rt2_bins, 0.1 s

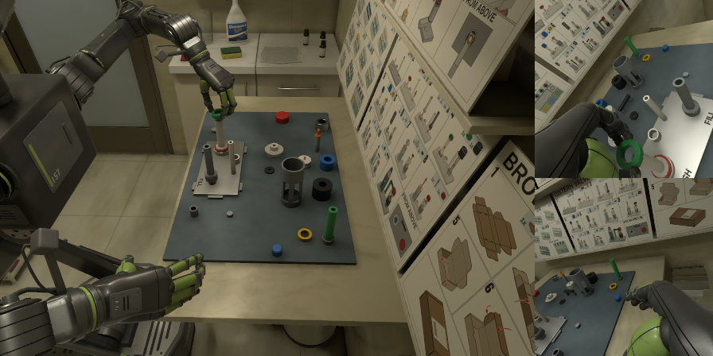R 401 -278 181, -1 82 -57, 100 1 -1, 96, tips 15 -12 123, 21 106 124, 4 106 125, -13 107 122, -28 104 102. L 427 227 166, 0 0 -100, -86 51 0, 32, tips 15 -21 125, 24 -68 126, 7 -69 125, -10 -43 56, -22 -41 51. Base. Camera 585 -615 674, -2 74 -67, 100 2 0

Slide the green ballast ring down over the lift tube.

0 128 128 128 128 128 128 0 128 128 128 128 128 128 128 128 128 128 128 128 128 128 128 128 129 127 128 128 128 209 128 128 128 128 128 128 128 128 128 128 128 128 128 128 128 128 128 128
